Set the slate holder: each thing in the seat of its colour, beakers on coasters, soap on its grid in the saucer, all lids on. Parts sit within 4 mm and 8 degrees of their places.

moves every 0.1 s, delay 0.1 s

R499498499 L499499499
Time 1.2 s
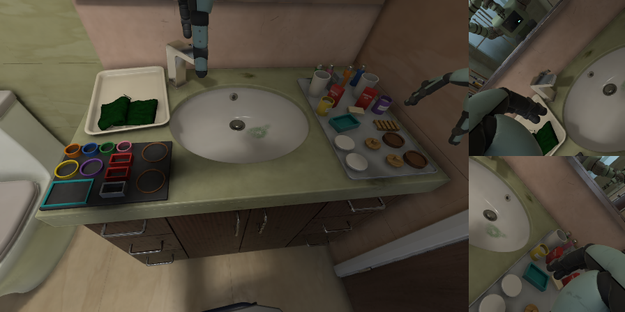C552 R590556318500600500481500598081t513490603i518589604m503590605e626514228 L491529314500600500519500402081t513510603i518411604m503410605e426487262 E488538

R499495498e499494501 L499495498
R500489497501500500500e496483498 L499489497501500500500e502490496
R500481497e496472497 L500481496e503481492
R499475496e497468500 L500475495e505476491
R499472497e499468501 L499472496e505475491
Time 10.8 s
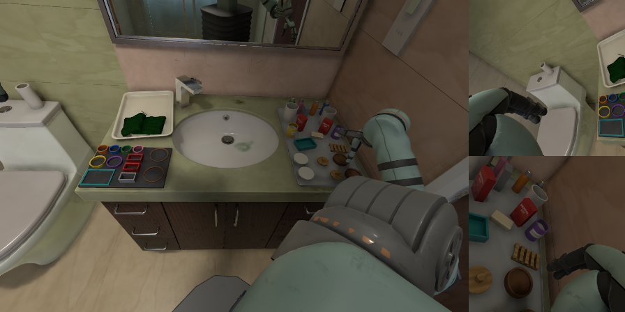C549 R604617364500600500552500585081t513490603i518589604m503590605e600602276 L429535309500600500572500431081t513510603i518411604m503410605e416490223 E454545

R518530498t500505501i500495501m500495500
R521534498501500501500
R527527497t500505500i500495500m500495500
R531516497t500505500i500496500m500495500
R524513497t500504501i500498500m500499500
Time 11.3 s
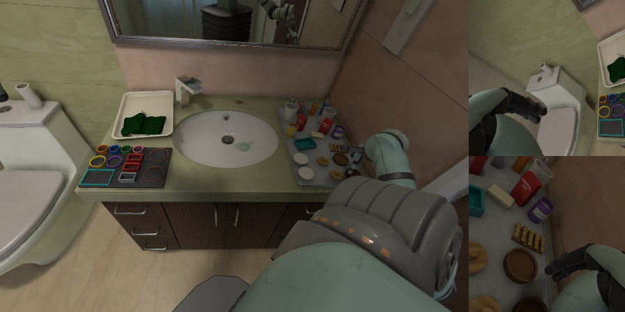C549 R615632363499600500552501586077t513495604i518583605m503585605e597605271 L429535309500600500572500431081t513510603i518411604m503410605e416490223 E454545

R513514497t500516501i500490501m500494500
R504510498t500501500i500499500m500498500
hold
hold
hold
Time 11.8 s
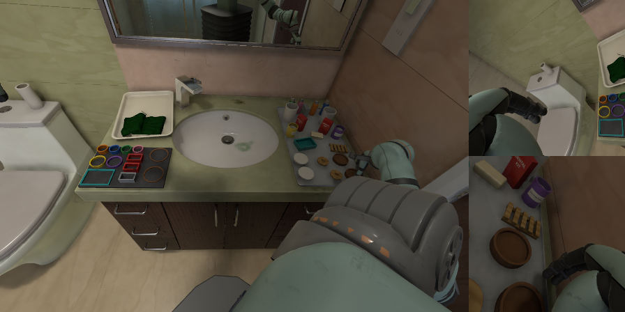C549 R621639363499600500552500585064t513502605i518578606m504580605e597605270 L429535309500600500572500431081t513510603i518411604m503410605e416490223 E454545

hold
Rt500499500
R501498499
hold
R501498499
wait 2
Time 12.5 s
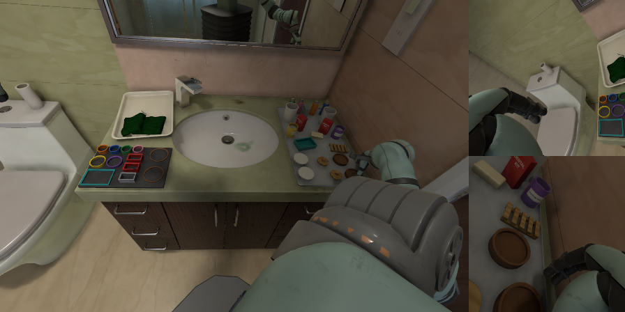C549 R622638363499600500552500585069t513498605i518580605m504580605e597605270 L429535309500600500572500431081t513510603i518411604m503410605e416490223 E454545

R499505498
R499512497
R499512498
R499510499t500503500i500497500m500497500
R499506499t500508500i500492500m500492500
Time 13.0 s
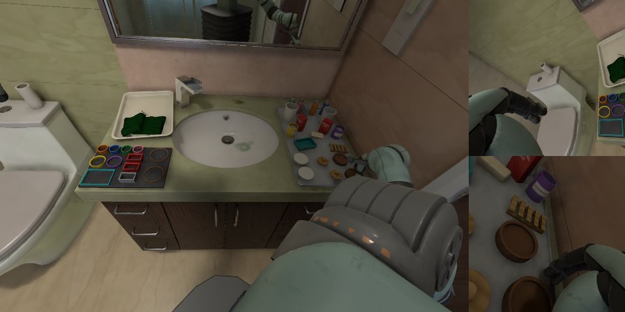C549 R622643362499600500552500585069t513499605i518580605m504580605e596606270 L429535309500600500572500431081t513510603i518411604m503410605e416490223 E454545

Rt500504500i500499500m500499500
R500499498t500505500i500497500m500498500
R501499498t500501500i500498500m500498500
Rt500504500i500496500m500495500
Rt500504500i500495500m500495500
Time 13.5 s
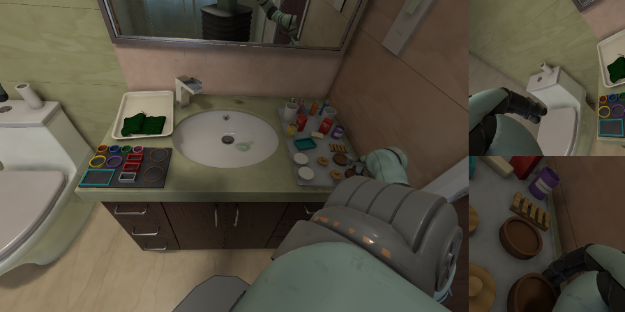C549 R622645362499600500552500585057t513505605i518574605m504575605e595606270 L429535309500600500572500431081t513510603i518411604m503410605e416490223 E454545

Rt500504500i500495500m500495500
Rt500503500i500498500m500499500
Rt500508500i500496500m500499500
Rt500510500i500495500
R499496499m500498500 L498499497
R498485499500499499500t501510500i500493500m500496500 L491500488500499500500
R494474499500498499500 L482500478500497500500
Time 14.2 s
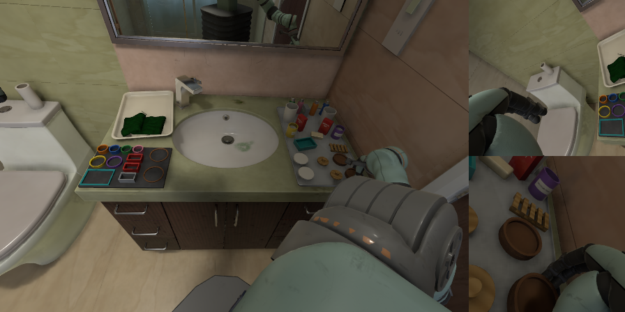C549 R621644362500600500552500586053t512507605i518572605m504572606e595606270 L428535309499600500572500431081t513510603i518411604m503410605e415490223 E454545

R478472497501494500500m500496499 L475503468500496500500
R462476496500489500500 L470507462500495500500
R451484496500486500500 L468511459500494500500
R446491497500485501500 L468515459500494500500
R444495497500484501500e493507499 L470520460499494500500
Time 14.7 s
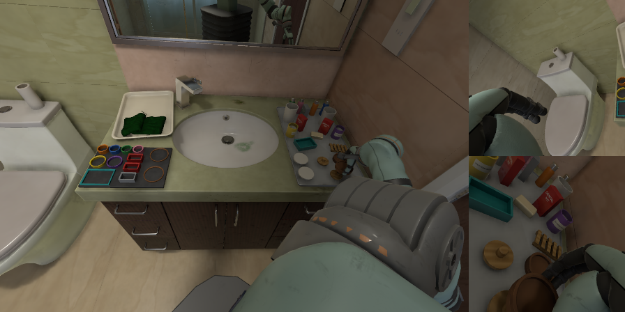C549 R604633362501600501536499593052t513506605i518572605m503571605e597605268 L413540291499600501578501437081t513510603i518411604m503410605e406491207 E454545

R444497497500484501500e492508502 L472524461499493500500
R444498497500484501500e492507504 L473528461499493500500
R444498497500483501500e492506507 L475530462500493500500
R444497496500483501500 L477533464500493500500
R444497496500484500500 L479537466499493500500
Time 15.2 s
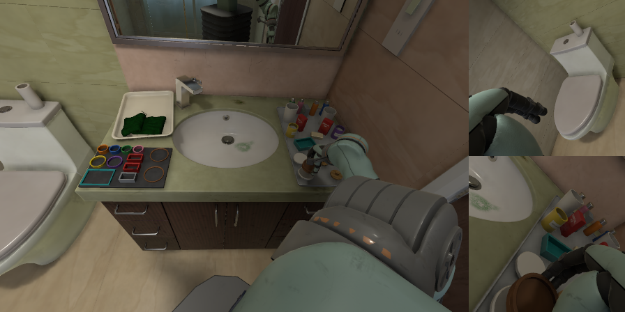C549 R573632361500600501506499600052t513506605i518572605m503571605e593609269 L398555270500600501585501448081t513510603i518411604m503410605e397499187 E454545

R444497497500485500500 L481538468499493500500
R444498497499485501500 L482540469500493500500
R444498497499485501500 L484542470500493500500
R444497497500486501500 L485543471499493500500
R445497497500486501500e478511523 L486544472499493500500
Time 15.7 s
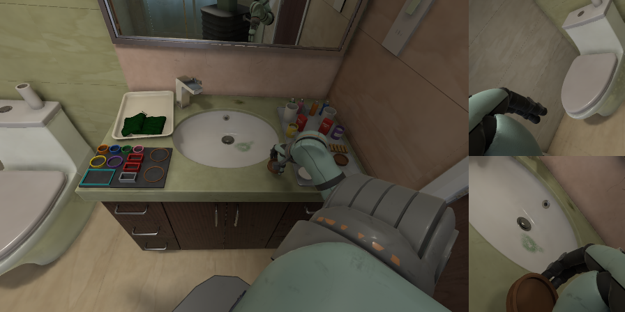C549 R542631359501600500478500598052t513506605i518572605m503571605e587613278 L388578253500600500591500460081t513510603i518411604m503410605e392510175 E454545

R445497497500487500500 L488545473500493500500
R445497497500488500500 L489545475500494500500
R446497497500488501500 L490544476500494500500
R446497497500489501500 L492541478500495500500
R447498497500490501500 L494535482500496501500e495514503
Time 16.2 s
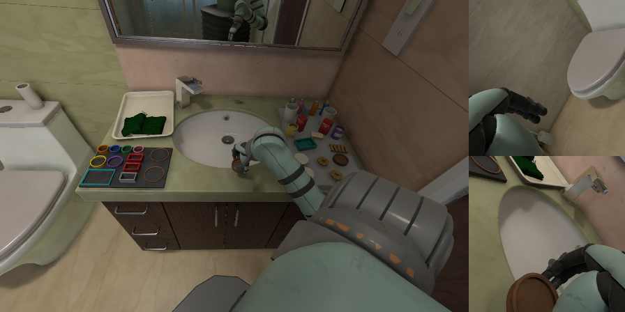C549 R512631358501600500455500590052t513506605i518572605m503571605e574618292 L381604239500600500596500471081t513510603i518411604m503410605e389521170 E454545

R453498497500492501500 L496525487500497501500
R459498497500493501500 L501518495501499499500e498492520
R461497497500493501500 L500511495500499499500e502467538
R456497498500493501500 L497502494499498501500e504471531
R449498498500493501500 L498498497e502488512
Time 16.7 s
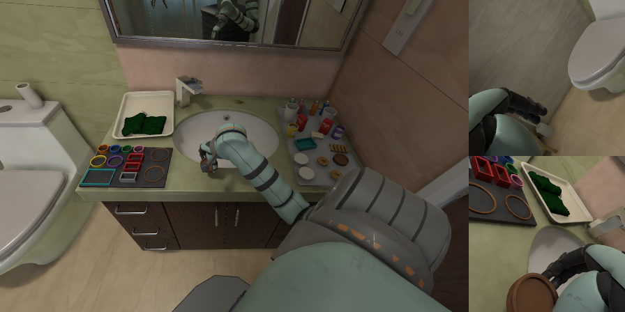C549 R486630357500600501443500582052t513506605i518572605m503571605e557621302 L379616234500600500597500475081t513510603i518411604m503410605e388519178 E454545

R445499497500494500500 Le500498503
R445499496500494500500
R446501496500495501500
R448503497500495501500 L501498499
R455507498500496501500
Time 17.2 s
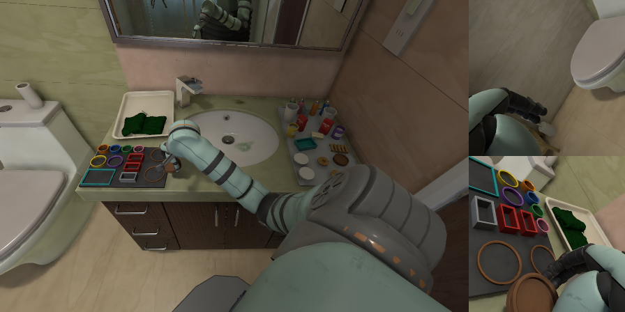C549 R456631355501600500434500575052t513506605i518572605m503571605e535618309 L379616234500600500597500476081t513510603i518411604m503410605e389516181 E454545

R463512498500497501500
R477516498
R490517499
R497510500
hold
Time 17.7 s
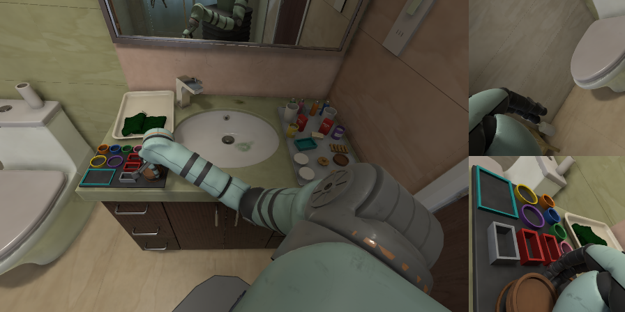C549 R442639354501600500431501573052t513506605i518572605m503571605e524615311 L379616234500600500597500476081t513510603i518411604m503410605e389516180 E454545

hold
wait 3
R502499500 L502498499
hold
L502498499
hold
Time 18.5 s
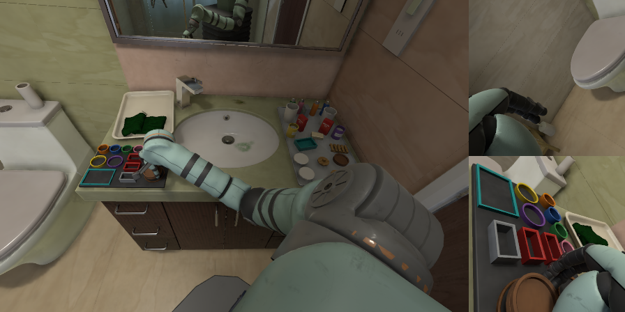C549 R442639355500600500431500573052t513506605i518572605m503571605e524615311 L379616233500600500597500476081t513510603i518411604m503410605e389516180 E454545

hold
R501499500 L501498500
R502501500
R503503501499500501500
R502504501498500501500
R501504500
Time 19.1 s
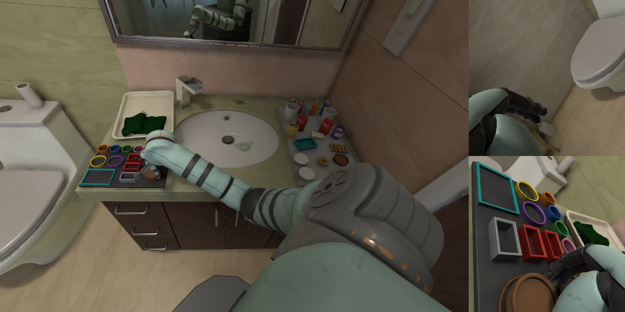C549 R442641355500600499431500573052t513506605i518572605m503571605e525616311 L379615233500600500597500476081t513510603i518411604m503410605e389516180 E454545

R501503500
R501503500
R501503500
hold
R502501499t499510499i499494499m501498500
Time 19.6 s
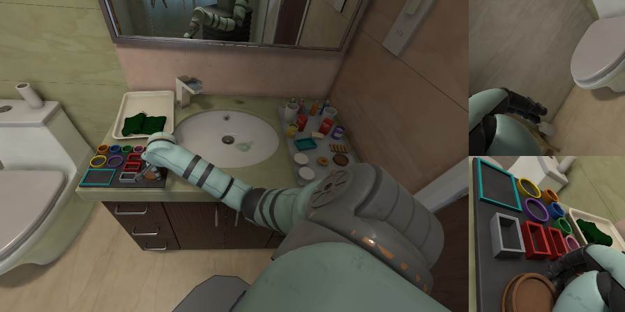C549 R442643355499600499431500573052t513506605i518572605m503571605e525616312 L379615233500600500597500476081t513510603i518411604m503410605e389516180 E454545

hold
hold
R501500499t500506500i500496500m500498500
Rt501501500i500499500m500499500
R501499499t501499500i500501500m500501500
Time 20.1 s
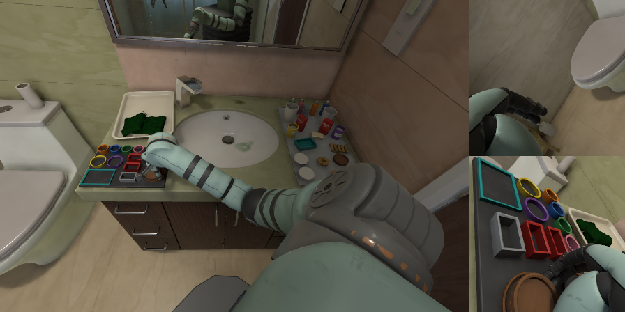C549 R442643355499600499431500573053t512506604i518572605m504572604e525616311 L379616233500600500597500476081t513510603i518411604m503410605e389516180 E454545

Rt501499500i500502500m500502500
Rt500498500i500502500m500503500
R501497500t500498500i500503500m500504500
R501488500t500495500i500505500m500507500
R504479500t500499500i500502500m500503500
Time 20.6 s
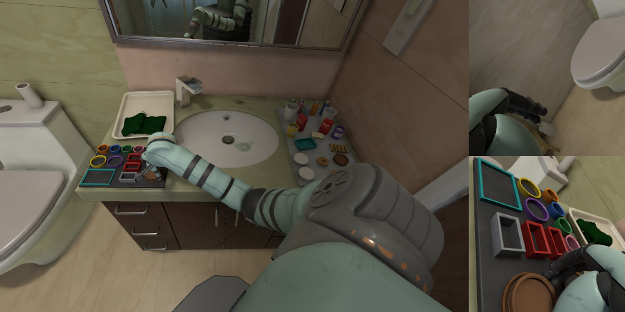C549 R442642355500600498431501573059t513503604i518575605m504575604e525616311 L379615233500600500597500476081t513510603i518411604m503410605e389516180 E454545

R516476502500504500500t500496500i500504500m500504501
R530477504500508500500
R543483506500511500500
R551489508500513500500
R556494509500515499500
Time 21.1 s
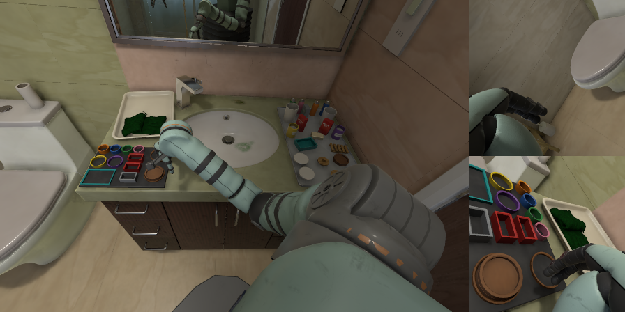C549 R457632357499600498441500581068t513499604i518580605m504580605e530618309 L379615233500600500597500476081t513510603i518411604m503410605e389516180 E454545

R557497508500516499500e529508488
R556498508500516499500e529506488
R556498509500516499500
R556498509501517499500
R556498508501518499500
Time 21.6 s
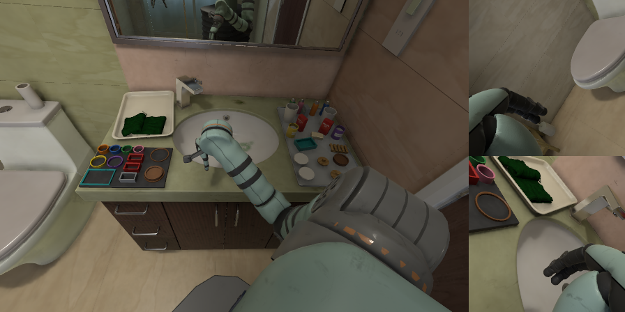C549 R487630362498600499467501595069t513499604i518580605m504580605e545622302 L379616233500600500597500476081t513510603i518411604m503410605e389516180 E454545

R557499508500518500500
R557499508500518500500
R556498508500518499500e519500490
R556498508500519499500e518499492
R556499509500519499500e516499492
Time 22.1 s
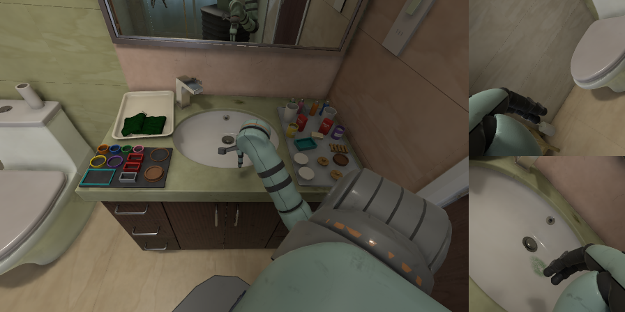C549 R517630367498600500500500600069t513499604i518580605m504580605e557623294 L379615234500600500597500476081t513510603i518411604m503410605e388516180 E454545

R556499508500519499500e514498492
R557498508500519499500e514497494
R556498508500518499500
R556498508500518499500
R556498508501519499500
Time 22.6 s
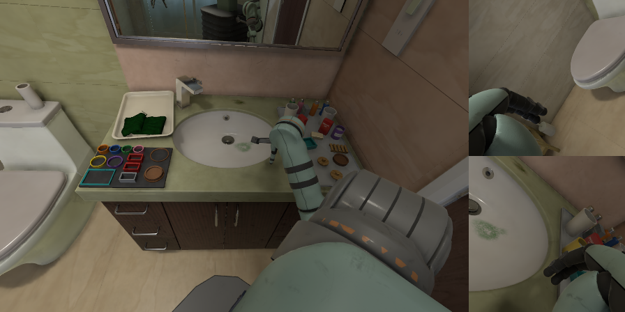C549 R547630371498600500535501594069t513499604i518580605m504580605e565622290 L379615234500600500597500476081t513510603i518411604m503410605e388516180 E454545

R557498508501518499500
R556498508500518499500e516493505
R556498509500518499500
R556498509500517499500
R556499508500516499500
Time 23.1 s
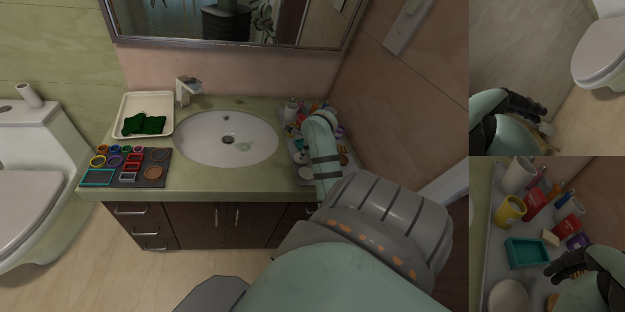C549 R578629376499600500564501577069t513499604i518580605m504580605e572619292 L379615234500600500597500476081t513510603i518411604m503410605e388516180 E454545

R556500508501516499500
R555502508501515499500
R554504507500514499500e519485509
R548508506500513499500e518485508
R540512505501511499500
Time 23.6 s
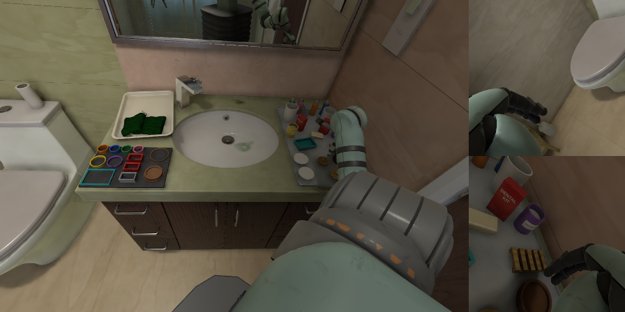C549 R607631381499600500583501556069t513499604i518580605m504580605e581613297 L379615234500600500597500476081t513510603i518411604m503410605e388516180 E454545

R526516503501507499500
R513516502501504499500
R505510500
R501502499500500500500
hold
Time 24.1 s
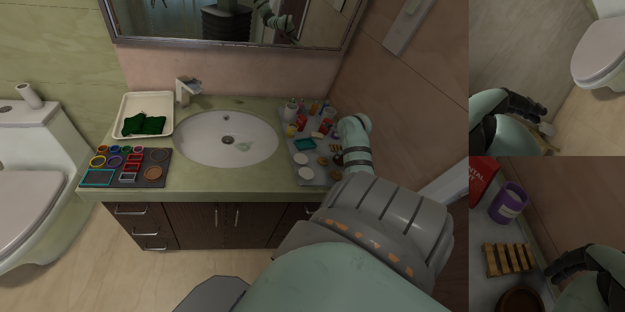C549 R617639382500600500588500548069t513499604i518580605m504580605e584610298 L379616234500600500597500476081t513510603i518411604m503410605e388516180 E454545

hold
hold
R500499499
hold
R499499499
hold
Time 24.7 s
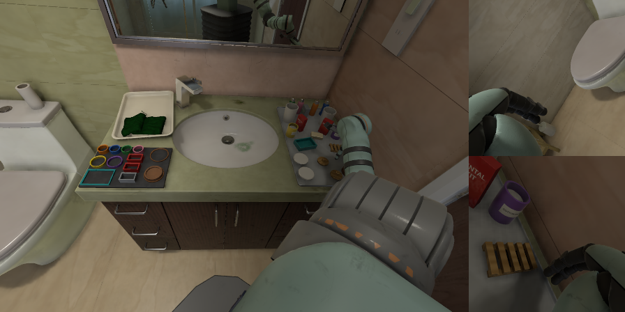C549 R617639382500600500588500548069t513499604i518580605m504580605e584610298 L379615234500600500597500476081t513510603i518411604m503410605e388516180 E454545

hold
hold
R502492492500495500500
R504486485500489500500
R505489482500485500500
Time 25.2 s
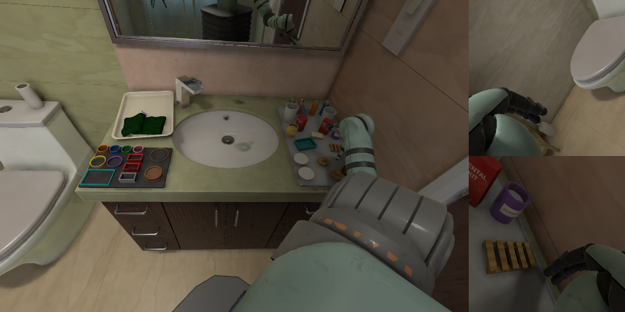C549 R617637380500600500585500553069t513499604i518580605m504580605e585610296 L379615233500600500597500476081t513510603i518411604m503410605e388516180 E454545

R505493481500484500500
R504493484500484500500
R504492487500484500500
R505496485500483501500
R505503482500484501500
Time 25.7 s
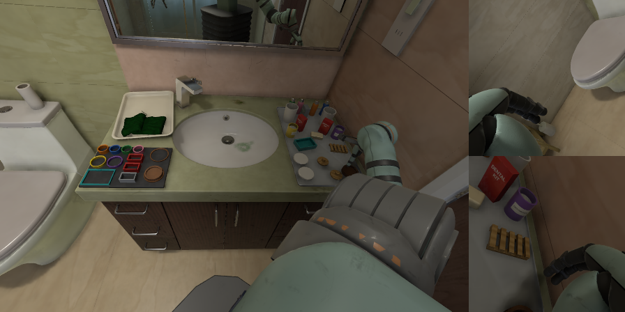C549 R619634372500600500565500576069t513499604i518580605m504580605e593607284 L379616234500600500597500476081t513510603i518411604m503410605e388516181 E454545

R504509486501489500500
R503513491501493500500
R501509496
R500502499
hold
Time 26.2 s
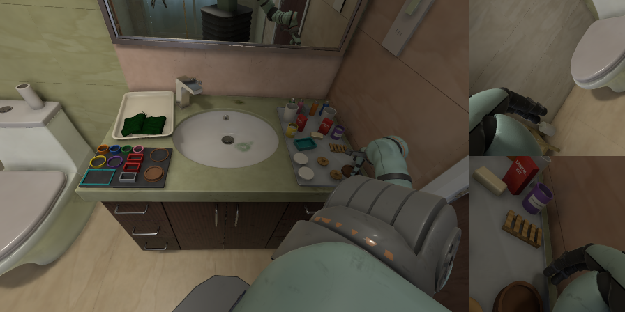C549 R620639367500600501552499585069t513499604i518580605m504580605e596606275 L379616234500600500597500476081t513510603i518411604m503410605e388516181 E454545

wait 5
R500498499
hold
R501498499
hold
R500502499
R499508500
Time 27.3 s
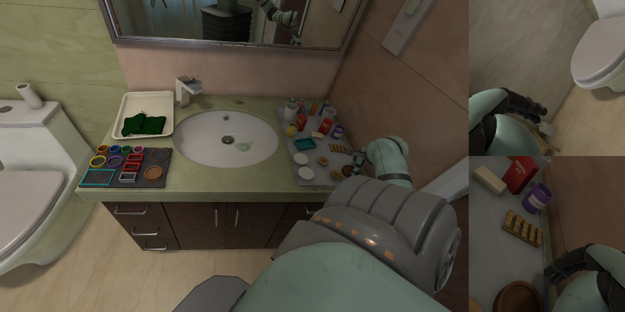C549 R621638367500600501552500585069t513499604i518580605m504580605e596606275 L379616234500600500597500476081t513510603i518411604m503410605e388516181 E454545

R499512500499499500500
R500512500
R500508499500500500500t500506500i500493500m500494500
R500503499t500511500m500489500
R500500499i500494500
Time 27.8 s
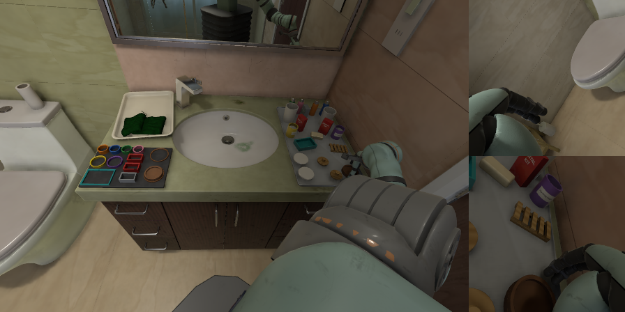C549 R620644367500600500552500586067t513500604i518579605m504579605e594608275 L379616234500600500597500476081t513510603i518411604m503410605e388516181 E454545

R500499499t500505500i500494500m500495500
Rt500501500i500497500m500500499
Rt500506500i500495500m500499499
Rt500510500i500494501m500498500
Ri500494500
R500499500t501511500i499493500m500496500
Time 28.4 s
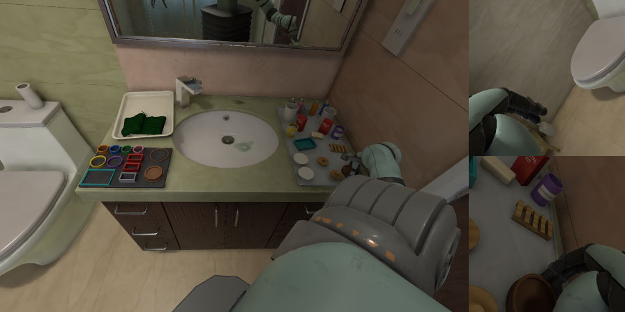C549 R620645367500600500552500585053t513507605i518572605m504572605e594608275 L379616234500600500597500476081t513510603i518411604m503410605e388516181 E454545

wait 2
R499485499i500493500
R495473499500499500500
R480472500500496500500
R464477501500494500500
R452484502500492500500
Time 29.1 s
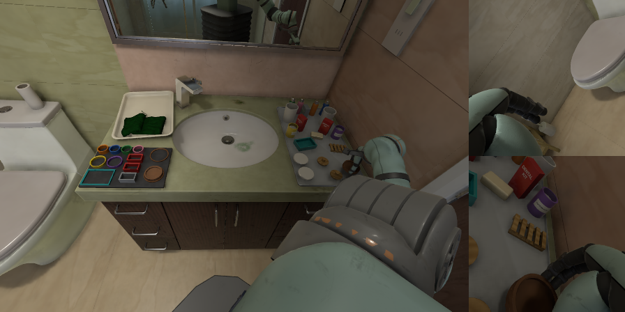C549 R616637367500600500550500587052t513507605i518572605m503572605e595606275 L379615234500600500597500476081t513510603i518411604m503410605e388516181 E454545

R446490502500491501500
R444494503500491501500
R444497503500490500500
R445498502500489501500
R445497502500489501500
